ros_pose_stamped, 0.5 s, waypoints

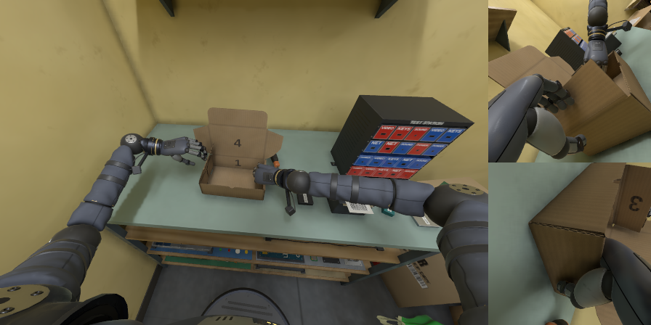R 583 -21 32, 76 -3 -65, -2 100 -7, 3, tips 19 38 124, 22 57 124, 3 56 124, -12 56 121, -28 55 110. L 560 246 115, 27 -52 -81, -7 83 -56, 49, tips 15 -15 124, 21 -78 125, 4 -79 125, -13 -80 122, -27 -82 110. Base. Head 7 46. Camera 129 10 571, 69 8 -72, 12 -99 0
right_pose: {position: {x: 0.5834, y: -0.0212, z: 0.0323}, orientation: {x: -0.024, y: 0.908, z: -0.025, w: 0.417}}
right_gripper: {position: 0.0028}
right_thumb: {thumb_x: 0.0194, thumb_y: 0.0384, thumb_z: 0.1235}
right_index: {index_x: 0.0217, index_y: 0.0566, index_z: 0.1239}
right_middle: {middle_x: 0.0033, middle_y: 0.0557, middle_z: 0.1241}
right_ring: {ring_x: -0.0120, ring_y: 0.0555, ring_z: 0.1206}
right_little: {little_x: -0.0277, little_y: 0.0551, little_z: 0.1096}
left_pose: {position: {x: 0.5603, y: 0.2458, z: 0.1146}, orientation: {x: -0.074, y: 0.948, z: -0.285, w: 0.121}}
left_gripper: {position: 0.0491}
left_thumb: {thumb_x: 0.0153, thumb_y: -0.0146, thumb_z: 0.1241}
left_index: {index_x: 0.0208, index_y: -0.0784, index_z: 0.1254}
left_middle: {middle_x: 0.0037, middle_y: -0.0790, middle_z: 0.1252}
left_ring: {ring_x: -0.0125, ring_y: -0.0800, ring_z: 0.1217}
left_little: {little_x: -0.0273, little_y: -0.0817, little_z: 0.1095}
base: {forward: 0.0000, left: 0.0000, turn_left: 0.000}
head: {pan: 0.120, tilt: 0.800}

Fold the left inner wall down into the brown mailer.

right_pose: {position: {x: 0.5845, y: -0.0219, z: 0.0291}, orientation: {x: -0.023, y: 0.909, z: -0.026, w: 0.415}}
right_gripper: {position: 0.0000}
right_thumb: {thumb_x: 0.0236, thumb_y: 0.0762, thumb_z: 0.1015}
right_index: {index_x: 0.0196, index_y: 0.0371, index_z: 0.1145}
right_middle: {middle_x: 0.0048, middle_y: 0.0436, middle_z: 0.1181}
right_ring: {ring_x: -0.0114, ring_y: 0.0532, ring_z: 0.1196}
right_little: {little_x: -0.0276, little_y: 0.0550, little_z: 0.1096}
left_pose: {position: {x: 0.5643, y: 0.2116, z: 0.0850}, orientation: {x: -0.049, y: 0.954, z: -0.265, w: 0.131}}
left_gripper: {position: 0.0503}
left_thumb: {thumb_x: 0.0154, thumb_y: -0.0143, thumb_z: 0.1241}
left_index: {index_x: 0.0207, index_y: -0.0802, index_z: 0.1252}
left_middle: {middle_x: 0.0038, middle_y: -0.0785, middle_z: 0.1250}
left_ring: {ring_x: -0.0126, ring_y: -0.0797, ring_z: 0.1217}
left_little: {little_x: -0.0272, little_y: -0.0817, little_z: 0.1095}
